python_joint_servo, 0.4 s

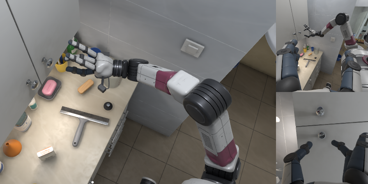R joints 152 6 -22 107 128 -62 -143, 672 -312 541, 93 38 0, 0 1 100, 53, tips 0 -37 145, 23 100 131, 0 34 146, -23 102 129. L joints 159 89 75 140 -30 -36 79, 277 138 650, 32 -95 -7, -95 -32 0, 126, tips 0 76 145, 23 -74 147, 0 -74 147, -23 -74 147. Torso joints 332. Camera 377 73 1423, 5 -41 -91, -91 -40 13
right.servo_j([2.650, 0.108, -0.384, 1.859, 2.235, -1.086, -2.491])
right.gripper.move(0.053)
right.move_thumb(0.000, -0.037, 0.145)
right.move_index(0.023, 0.100, 0.131)
right.move_middle(0.000, 0.034, 0.146)
right.move_ring(-0.023, 0.102, 0.129)
left.servo_j([2.768, 1.559, 1.311, 2.440, -0.529, -0.620, 1.377])
left.gripper.move(0.126)
left.move_thumb(0.000, 0.076, 0.145)
left.move_index(0.023, -0.074, 0.147)
left.move_middle(0.000, -0.074, 0.147)
left.move_ring(-0.023, -0.074, 0.147)
torso.move(0.332)

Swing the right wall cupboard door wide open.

right.servo_j([2.620, 0.101, -0.367, 1.813, 2.249, -1.066, -2.479])
right.gripper.move(0.044)
right.move_thumb(0.000, -0.031, 0.145)
right.move_index(0.023, 0.102, 0.129)
right.move_middle(0.000, 0.028, 0.146)
right.move_ring(-0.023, 0.102, 0.130)
left.servo_j([2.766, 1.558, 1.310, 2.439, -0.528, -0.620, 1.373])
